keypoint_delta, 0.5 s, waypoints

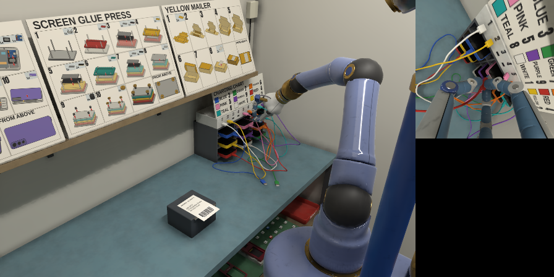R 198 551 1298, -53 71 46, 30 -35 89, 9, tips 0 -13 145, 7 4 142, -12 11 146. Base. Camera 759, 0 45 89, 100 0 0

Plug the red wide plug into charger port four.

R466520548511498516507503499t500507497i500499500m507491496 B500499500
